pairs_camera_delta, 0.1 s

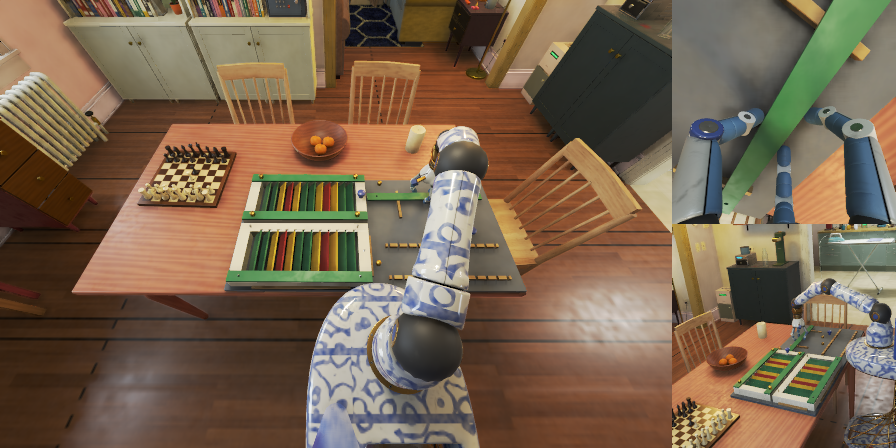R 353 -121 964, 0 54 84, -1 -84 54, 54, tips 0 -34 147, 30 17 147, -31 18 147. Base. Head 0 57. Camera 784, 0 -54 -84

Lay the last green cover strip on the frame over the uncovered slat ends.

position x=+0 y=+0 z=+0 grip=-10 thumb thumb_x=+0 thumb_y=+6 thumb_z=+0 index index_x=-5 index_y=-2 index_z=+0 middle middle_x=+5 middle_y=-3 middle_z=+0 | base forward=+0 left=+0 turn_left=+0.0 | head pan=+0.0 tilt=-0.1
